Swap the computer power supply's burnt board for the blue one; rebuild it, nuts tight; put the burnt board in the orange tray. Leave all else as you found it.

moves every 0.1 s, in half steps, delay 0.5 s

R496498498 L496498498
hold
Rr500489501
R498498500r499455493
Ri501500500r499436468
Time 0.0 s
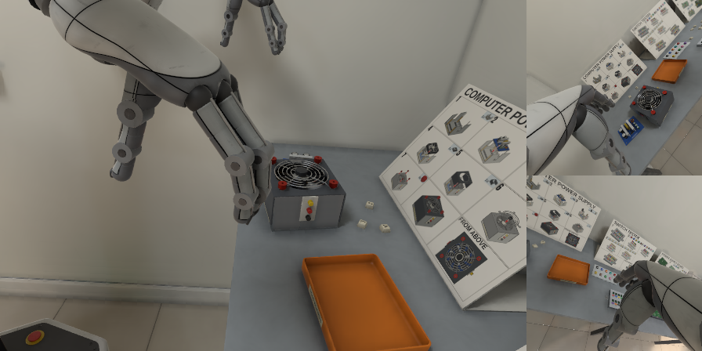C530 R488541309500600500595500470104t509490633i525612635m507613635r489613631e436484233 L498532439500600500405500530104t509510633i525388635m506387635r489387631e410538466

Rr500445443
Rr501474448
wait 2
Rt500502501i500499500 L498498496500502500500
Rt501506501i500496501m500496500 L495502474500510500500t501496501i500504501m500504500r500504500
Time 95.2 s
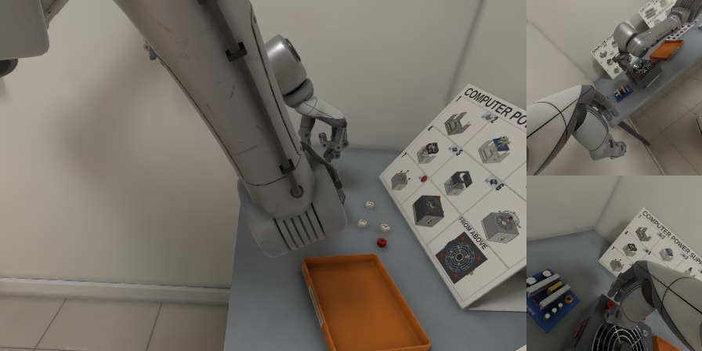C530 R540584413505600500599495513022t515531634i525570635m507569635r489544571e514555323 L447544456500600500401500510049t513482634i525416635m506416635r489416631e356542432

R500498496500440500500t501507499i500500499m499498499e552486446
R500498496500418500500t501511497i500499499m499496497r500500497
R500498496502400502500t501513496i499497498m499494497e593454418
R502498496502392502500t501512497r500500497
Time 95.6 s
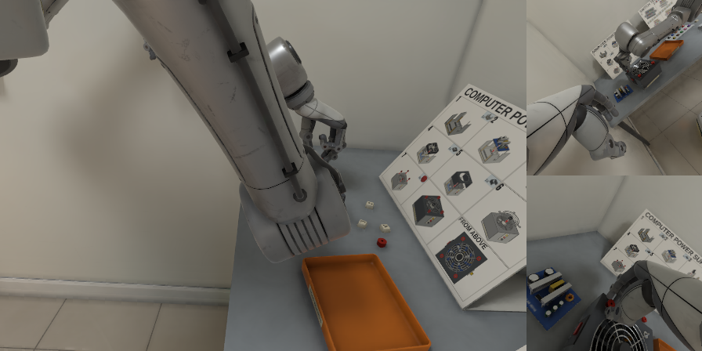C530 R540584412505600500598495518013t516536635i525565635m507564636r489544571e514556321 L447544456500600500401500510049t513482634i525416635m506416635r489416631e356542432

R502498496502390502500t501511497i499497499r500500497
R502498498502390502500t500510497r500500497
R502500498502392504500t500510497r500500497
R502500500500396504500t500510497r500501497
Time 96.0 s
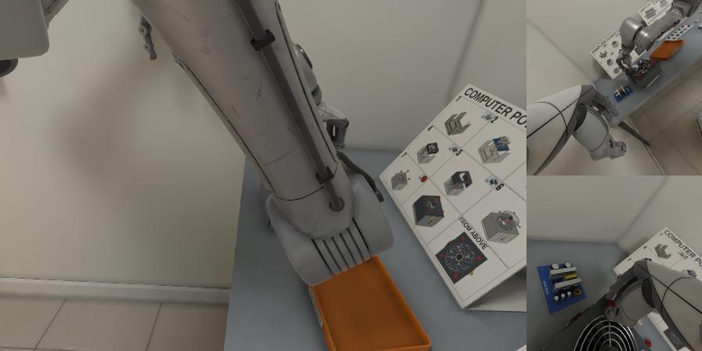C530 R540585412505600501584495554011t516536634i526564635m507563635r489544570e524553311 L447544456500600500401500510049t513482634i525416635m506416635r489416631e356542432

R502498500500402504500t500510497r500501497
R502498498500406504500t500511497r500501497
R502496500500410504500t500511497
R502496500500408502500t500510497r500501498
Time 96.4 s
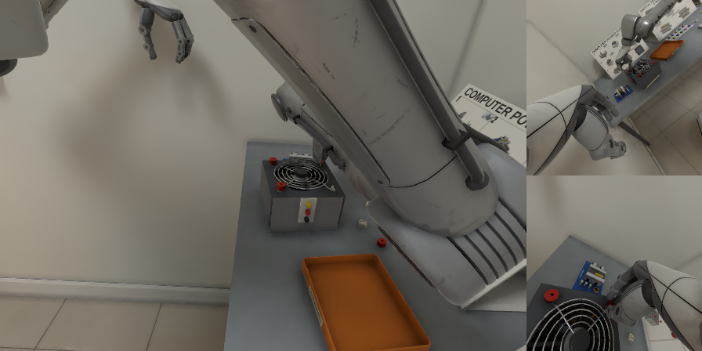C530 R540585412503600503521496598009t517538634i525563634m506563635r489544566e545537298 L447544456500600500401500510049t513482634i525416635m506416635r489416631e356542432

R498496500500398502500t499510497i499496499
R498496502498392502500t499509497r500502499
R496496502498390502500t499509497
R496496500498390502500t499509497
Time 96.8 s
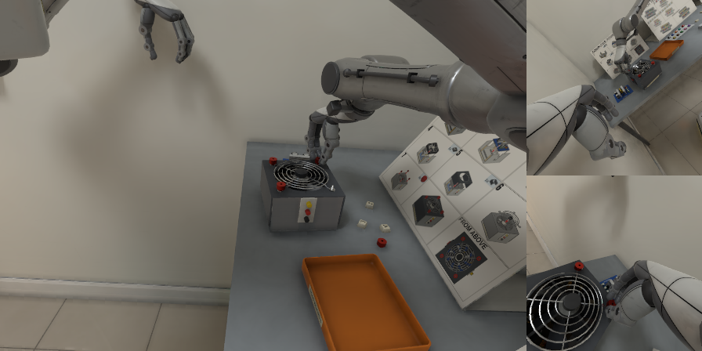C530 R540585412499600503451497587010t516538634i525563634m506563635r489545562e562512305 L448544456500600500401500510049t513482634i525416635m506416635r489416631e356542432

R494498500496390500500t499510497
R494498500496390500500t499510497
R494496500496390498500t499511497i500497499e429486611
R494496498498396498500t499511497m501495499
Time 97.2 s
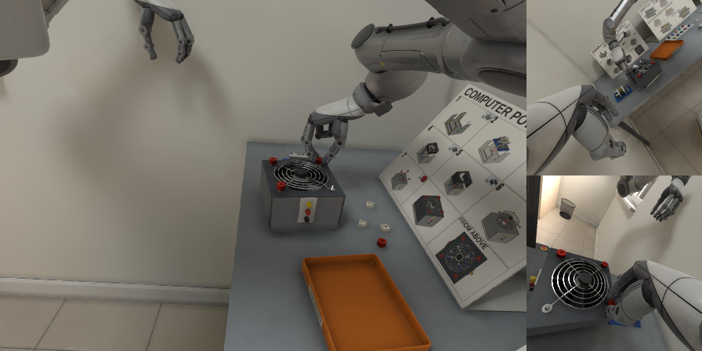C530 R541585412497600502403496525010t517538634i525564635m506563635r489546560e559507329 L448544456500600500401500510049t513482634i525416635m506416635r489416631e356542432

R496496498498414498500t499511497
R496498496498438498500t499511496
R496498496498468498500t499512496
Rt499511497
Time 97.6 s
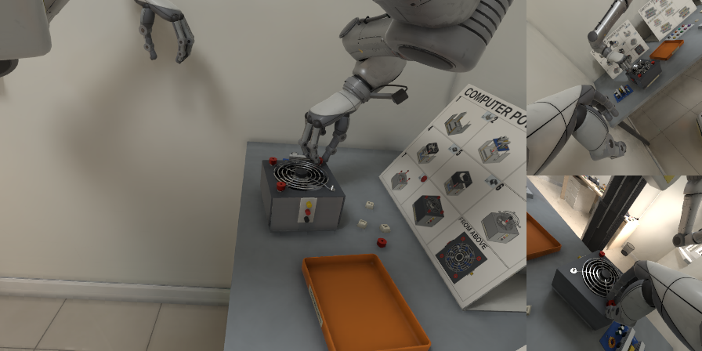C530 R541585412495600500409495458010t516537634i525563635m506563635r489547560e550506347 L448544456500600500401500510049t513482634i525416635m506416635r489416631e356542432

R498498496t499511497
Rt499511497
R498496496498506498500t499507498i500499500m500497499
R498494496498520500500t500501500i500499500m500499500e498494502
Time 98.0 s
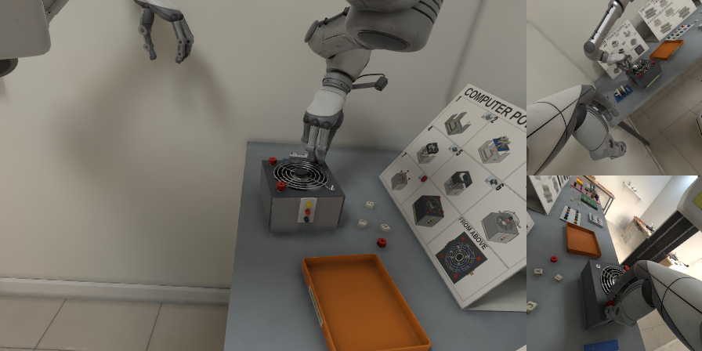C530 R540585413497600497450496414010t516537634i526563635m507563635r489547560e542504358 L447544456500600500401500510049t513482634i525416635m506416635r489416631e356542432

R498492496500542500500t500499500i500501500m500501500
R500494494502574500500
R500496494502598500500t500500499i500502500m500501500
R502498494500608502500t500500499i500502500m500502500e551510420
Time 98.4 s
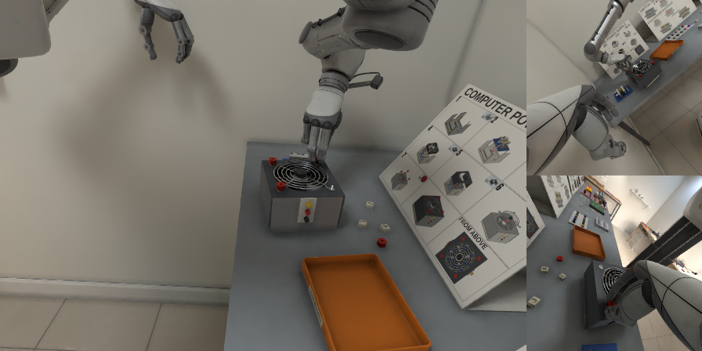C530 R540585412497600496453495412010t516536634i526563635m507563635r489547560e541504359 L447544456500600500401500510049t513482634i525416635m506416635r489416631e356542432

R502498494500612502500t500497500i500504500m500504500
R502496496502612502500t499495500m500504500
R500496496504610502500t499497500m500504500r500499502e549512382
R500498496504610500500t500499500i500502501m500504500r500498505
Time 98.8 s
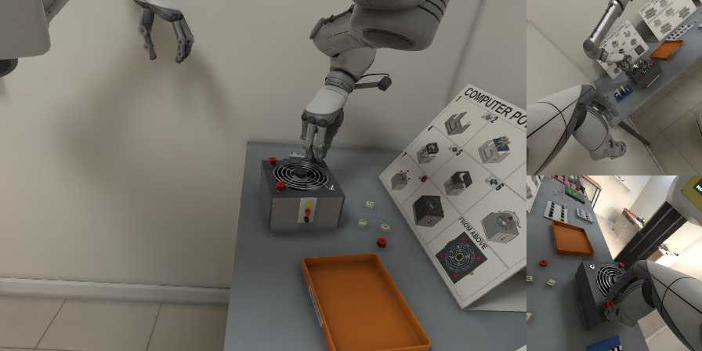C530 R540584413497600497429496430013t516534635i526563635m507563636r489547560e545504355 L447544456500600500401500510049t513482634i525416635m506416635r489416631e356542432

R500500496502610500500r500499506
R500498496504604500500i500502500r500499506
R496498496504598500500i500501500r500499505e502532412
R494498498506592502500r500498504e477570419
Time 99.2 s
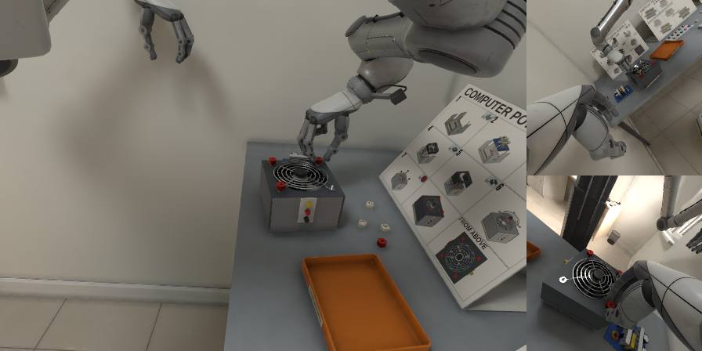C530 R540584412496600499400496501019t515532634i526567635m507567636r489547560e556506335 L447544456500600500401500510049t513482634i525416635m506416635r489416631e356542432

R492498498506592500500r500499503
R494498500504596498500m499499500r500499502
R496498500504604498500
R498498500504610498500
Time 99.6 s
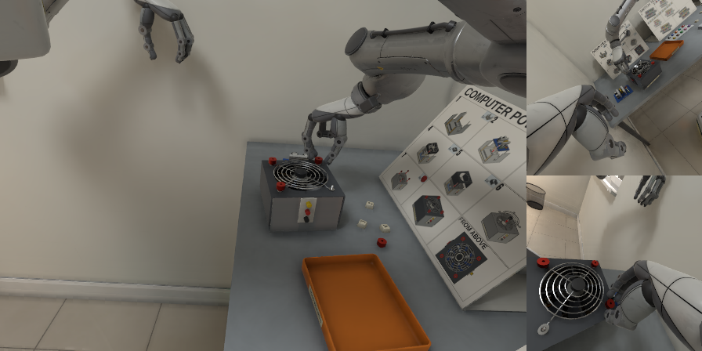C530 R541584412498600501429498570023t515531634i526569635m507571636r489545566e563506313 L447544456500600500401500510049t513482634i525416635m506416635r489416631e356542432

R498498500502612496500
R498500500500612496500
R498500500500612496500e397572580
R498500500498612496500
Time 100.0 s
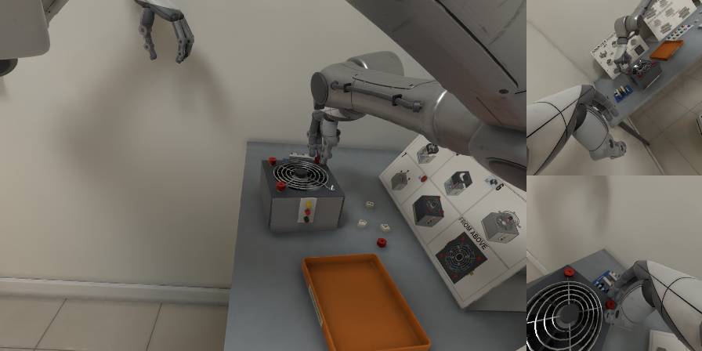C530 R540584412499600503488497599024t515531634i526570635m507571636r489544571e556523299 L448544456500600500401500510049t513482634i525416635m506416635r489416631e356542432

R498498500498610496500
R496498498498582496500
R496496498498540496500
hold
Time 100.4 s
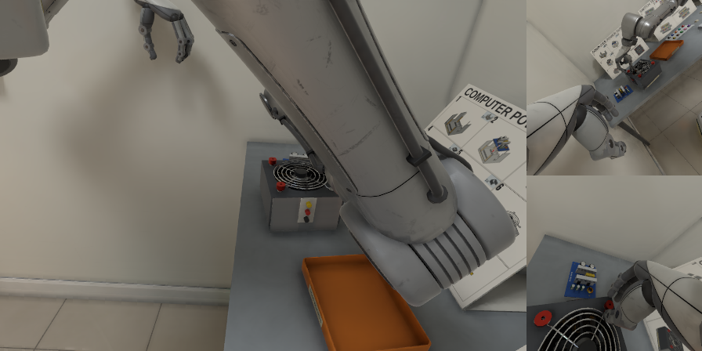C530 R540584412501600504562496579023t515531634i526570635m506570636r489543571e535546303 L447544456500600500401500510049t513482634i525416635m506416635r489416631e356542432

R502498496498502498500
hold
hold
R498498498
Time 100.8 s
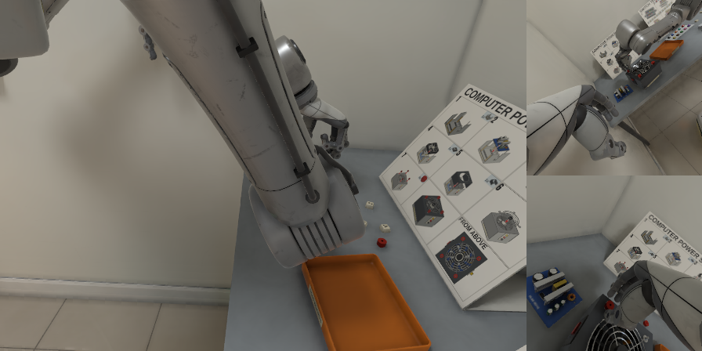C530 R540584412503600502598496518023t515531634i526570635m506570636r489543571e516555320 L447544456500600500401500510049t513482634i525416635m506416635r489416631e357542432

hold
hold
R500498498
hold
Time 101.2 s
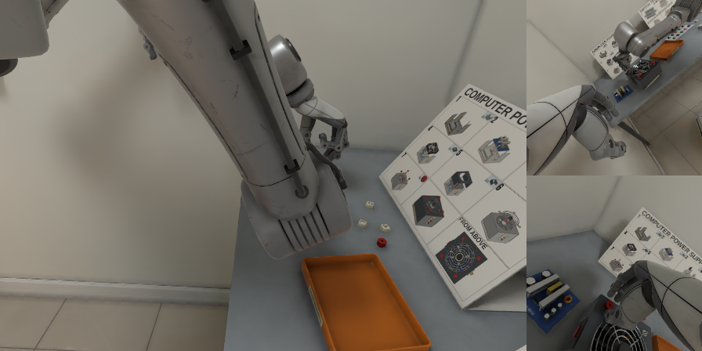C530 R540584412505600501599495513023t515531634i526570635m506570636r489543571e515555322 L447544456500600500401500510049t513482634i525416635m506416635r489416631e356542432

hold
Rm500499500
R500502496500498500500t501503500i500496500m500495500
R502504496500496500500t501505500i500495500m500494500
R502504496500494500500i500495500m500494499
R500500496500494500500t501504500i500495500m500495499e512496494
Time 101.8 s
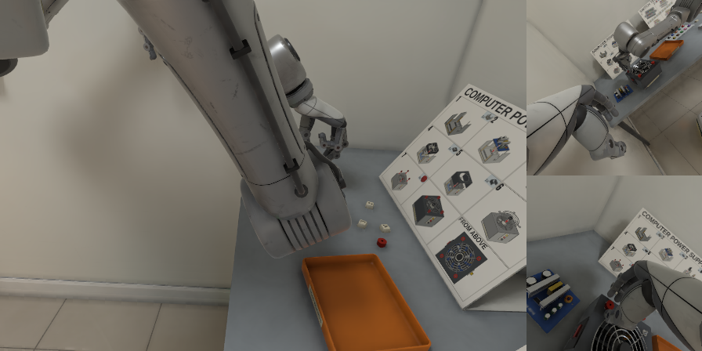C530 R540584412505600500599495513023t515531634i526570635m506570636r489543571e515555323 L447544456500600500401500510049t513482634i525416635m506416635r489416631e356542432

R500500496500492500500t500501500i500499500m500499500
R500500498500484502500t500505498i499498499m500498499r500500499
R502500496500464502500t501509497i499496498m500497498r500500497
R502498496502442500500t501510497m500496498
R502498496502416500500t501510497i499495498r500500497e575472425
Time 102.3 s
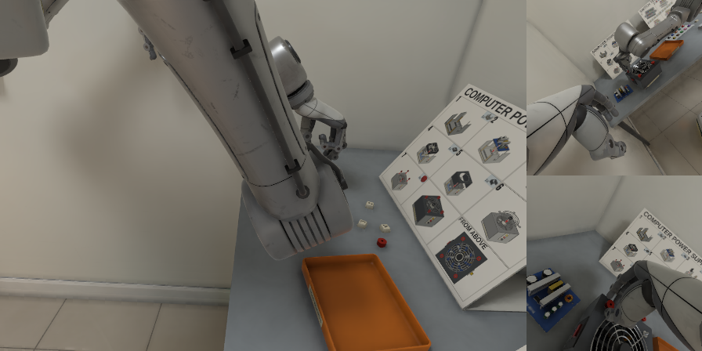C530 R540584412505600500599495516015t516534634i526565636m506564636r489543571e515555322 L447544456500600500401500510049t513482634i525416635m506416635r489416631e356542432

R502498496502398500500t500510498i499496499r500500497
R502498498502388502500t500509498m500497499r500500497e605430422
R502498498502386502500t500509498r500500497
R500498498500386502500t500508497r500501497
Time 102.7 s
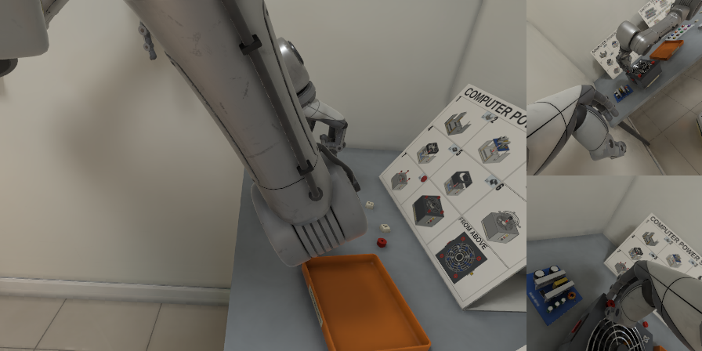C530 R540585412504600500596496529011t516536634i525564635m506562635r489543570e519554318 L447544456500600500401500510049t513482634i525416635m506416635r489416631e356542432

R500498498500388504500t500508497i499495498r500501497
R500498498502394504500t500508497r500501497
R500498496502402504500t500508498
R502498496500408504500t500509498r500501498
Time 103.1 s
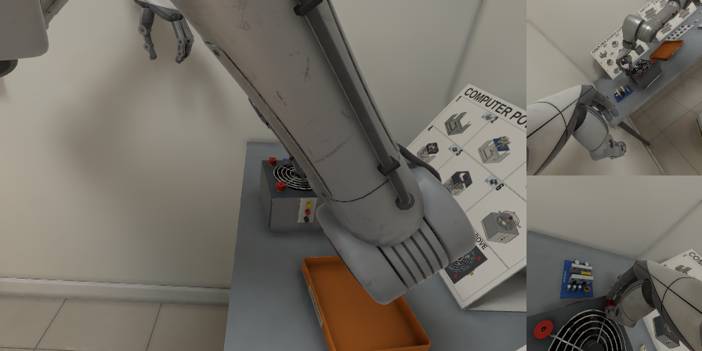C530 R540585412504600503556496583010t516537634i525564635m506561634r489543566e536545302 L447544456500600500401500510049t513482634i525416635m506416635r489416631e356542432

R502498498500412502500t500508498
R500496498500408502500t499507498m500496498r500502499
R498496498498400502500t499507498
R498496498498390504500t499507498m500495498
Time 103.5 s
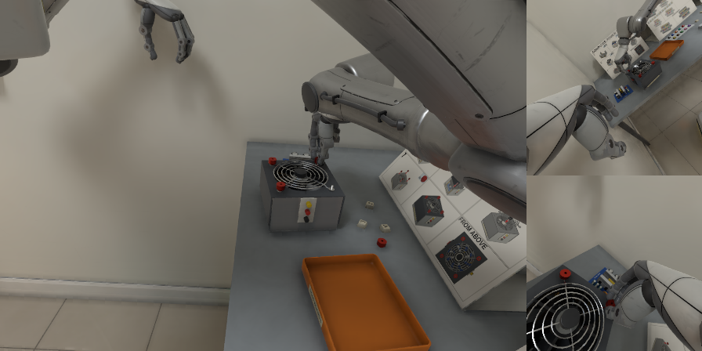C530 R540585412501600503480497598010t516537633i525563635m506561634r489544563e557521300 L448544456500600500401500510049t513482634i525416635m506416635r489416631e356542432

R496496500498386502500t499507498
R496498498498386500500t499507498
R496498498496388500500t499507498
R496496498496388498500t499508498i500495499e431486625
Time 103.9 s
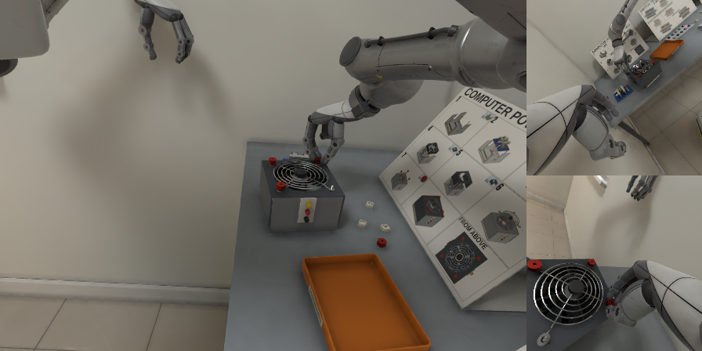C530 R540585412498600504425496566009t517538633i525565635m506562635r489546561e564505314 L447544456500600500401500510049t513482634i525416635m506416635r489416631e356542432

R496496498496386498500t499508498m500496499
R498496496498390498500t499509497m500497499
R498498496498408498500t499509497
R498498496498432498500t499509497
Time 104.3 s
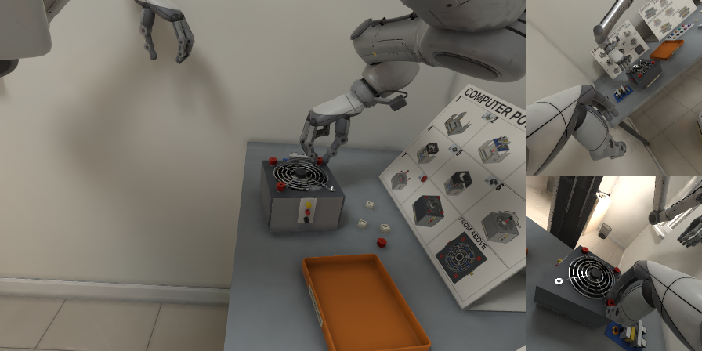C530 R540585412495600502400496492010t516537634i525564635m506561634r489547560e556506337 L448544456500600500401500510049t513482634i525416635m506416635r489416631e356542432

R500498496498464498500t499509497e481490525
R500498496498488498500t499509497
Rt499509498
Rt499509498
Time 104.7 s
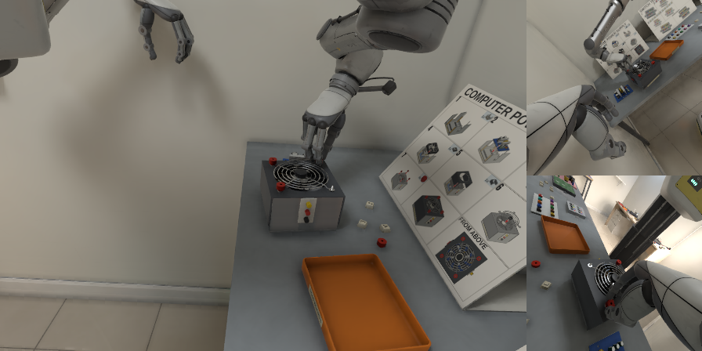C530 R540585412496600498436496423010t516536634i526563635m506561635r489547560e544504356 L447544456500600500401500510049t513482634i525416635m506416635r489416631e356542432

R500496496500502500500t499505499i499498499m500498499
R500494496500516500500t500501500i500499500m500499500
R500492496500538500500t500500499i500501500m500501500
R500492496500570500500t500500499
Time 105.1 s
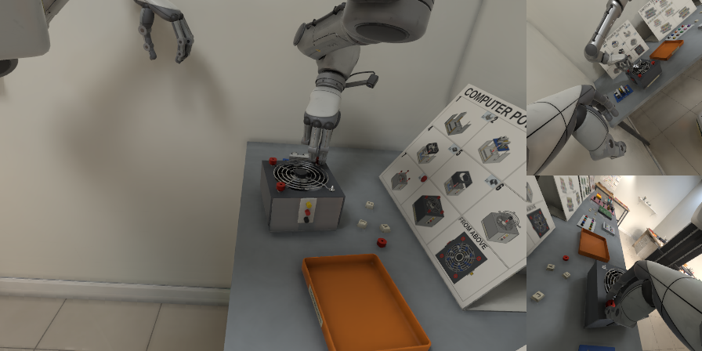C530 R540585412497600496462495408009t516536634i526563635m506561635r489547560e541502360 L447544456500600500401500510049t513482634i525416635m506416635r489416631e356542432

R500496496502596500500t500500499i500501500m500501500
R500498494502610500500t500499500i500501500m500502500e551512428
R502498494502614500500t499496500i500504500m500504500
R502498494502614502500t499496500
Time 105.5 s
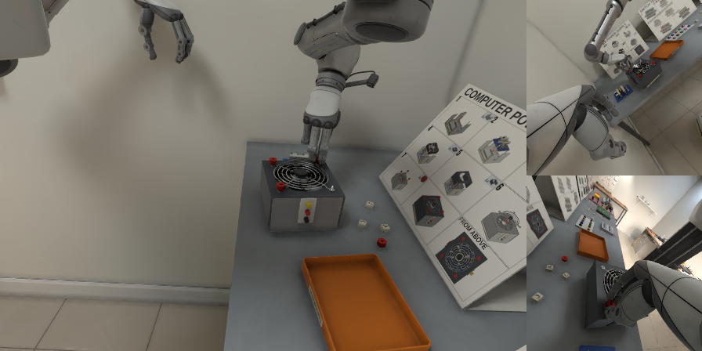C530 R540584412498600496455495411011t516535634i526564635m506561635r489547560e542502359 L447544456500600500401500510049t513482634i525416635m506416635r489416631e356542432

R500498496502614502500i500504500m500504500r500499502e553512384
R500496496504614502500m500504500r500498505
R500498496504612502500t500500501m500504500r500497507e539498385
R500498496504604502500r500498507
